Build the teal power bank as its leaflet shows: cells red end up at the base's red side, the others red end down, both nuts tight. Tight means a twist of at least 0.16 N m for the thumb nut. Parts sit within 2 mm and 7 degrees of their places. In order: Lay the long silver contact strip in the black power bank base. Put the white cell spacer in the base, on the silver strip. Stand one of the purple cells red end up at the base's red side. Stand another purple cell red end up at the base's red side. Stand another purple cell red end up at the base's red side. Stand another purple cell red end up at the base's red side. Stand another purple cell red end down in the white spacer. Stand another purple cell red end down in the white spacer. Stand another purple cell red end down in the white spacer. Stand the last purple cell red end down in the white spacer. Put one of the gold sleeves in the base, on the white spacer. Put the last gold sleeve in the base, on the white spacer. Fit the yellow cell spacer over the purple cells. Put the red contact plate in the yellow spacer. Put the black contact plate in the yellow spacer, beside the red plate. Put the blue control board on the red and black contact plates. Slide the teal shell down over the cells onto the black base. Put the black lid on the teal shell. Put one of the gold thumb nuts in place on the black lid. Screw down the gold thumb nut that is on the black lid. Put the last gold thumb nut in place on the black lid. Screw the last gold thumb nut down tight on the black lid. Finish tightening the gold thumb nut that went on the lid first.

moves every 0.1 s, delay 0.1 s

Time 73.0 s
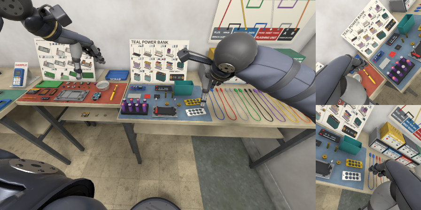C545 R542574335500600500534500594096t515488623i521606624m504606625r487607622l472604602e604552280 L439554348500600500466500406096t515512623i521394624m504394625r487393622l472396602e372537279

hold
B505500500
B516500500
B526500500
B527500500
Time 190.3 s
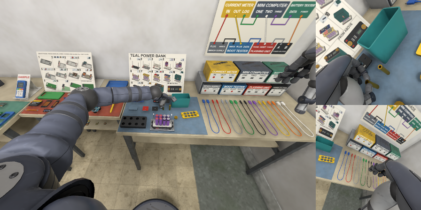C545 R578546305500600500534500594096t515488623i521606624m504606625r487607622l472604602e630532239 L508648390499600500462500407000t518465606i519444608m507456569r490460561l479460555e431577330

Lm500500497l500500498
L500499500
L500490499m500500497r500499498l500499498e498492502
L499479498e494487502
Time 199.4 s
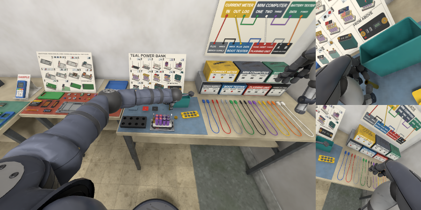C545 R578546305500600500534500594096t515488623i521606624m504606625r487607622l472604602e630532239 L519648390500600500522500402002t518466607i519441608m507457574r490460566l479461559e453580331

Lt500502499i500501499
Lt500499498i500502497m500500498r500500498l500500499
Lt501495496i501504496m500500497r500500497l500500497
Lm500500497
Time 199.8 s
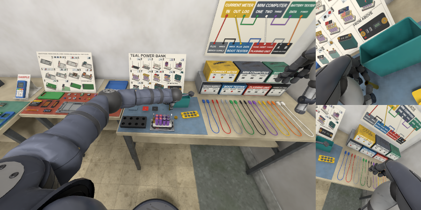C545 R578546305500600500534500594096t515488623i521606624m504606625r487607622l472604602e630532239 L519648390500600500522500402002t518467606i519444608m507457574r490460566l479461559e453580331

Lt500494498i501506498m500500497r500500497
Lm500500497r500500497l501499498
Lt500496499i501504499m500500497l501499498
Lt500498499i500502499m500500497r500500497l500500498
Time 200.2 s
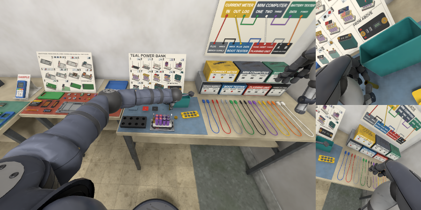C545 R578546305500600500534500594096t515488623i521606624m504606625r487607622l472604602e630532239 L519648390500600500522500402000t518466606i519444608m507457570r490460562l479460556e453580331

L500498500m500500497r500499498l500500498
L500490500m500499498
L500479499l500499499
L499464496r499499499e492481506
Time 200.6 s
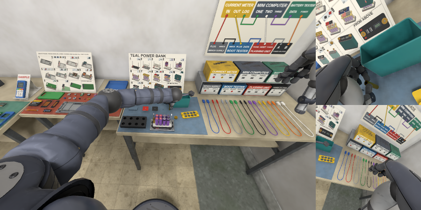C545 R578546305500600500534500594096t515488623i521606624m504606625r487607622l472604602e630532238 L519647389500600500522500402000t517466606i519444608m507456566r490459559l479460554e452579331

L499455490500501500500i501503499e488476507
L499457478500504500500t501496498i501504498e481478505
L499465465499508501500i501505498m500500499r500499499
L498473456499511501500t501495498m500500498r500499498l500500499
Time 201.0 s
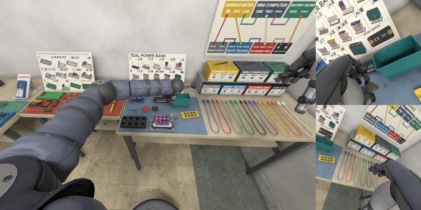C545 R578546305500600500534500594096t515488623i521606624m504606625r487607622l472604602e630532239 L519630385501600501519501402001t517466606i519444608m507456566r490458559l478459553e447571333

L498479452499512500500t501494497i501506497l500499498
L498483453499511500500m500500498r500499498
L499486458499510500500e488491500
L500491469499507500500m500499499e492493500
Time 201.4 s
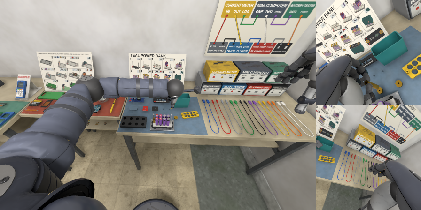C545 R578546305500600500534500594096t515488623i521606624m504606625r487607622l472604602e630532239 L518619364501600501502501400000t518466606i519445608m507456564r490457556l478458551e436566333

L500494481499504501500
L499498491
L500500497500501500500
hold
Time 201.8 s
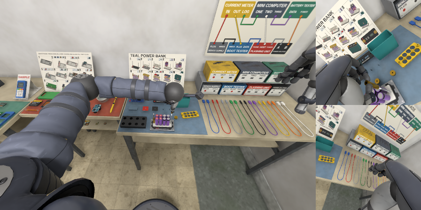C545 R578546305500600500534500594096t515488623i521606624m504606625r487607622l472604602e630532239 L518617356500600500496500400001t518465606i519445608m507455563r490457556l478458551e435565333

hold
hold
L500502500502500501500
L501504500504500503500
L501506499
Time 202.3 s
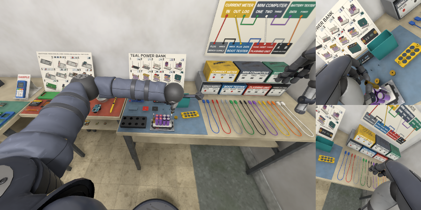C545 R578546305500600500534500594096t515488623i521606624m504606625r487607622l472604602e630532239 L518618357499600502496502400001t518465606i519445608m507455563r490457556l478458551e437566333

L501506499502500501500
L500505500
L500504500
hold
